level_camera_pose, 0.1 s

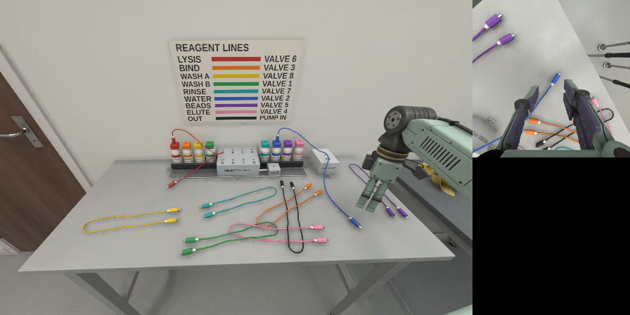R 400 417 365, -4 99 -12, -56 -12 -82, 45. Base. Head 6 36. Camera 1364, 0 58 81, 100 0 0
R600604341496599488444488418045 B500500500 E500500

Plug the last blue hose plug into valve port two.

R599605341496599488418490444045 E500501
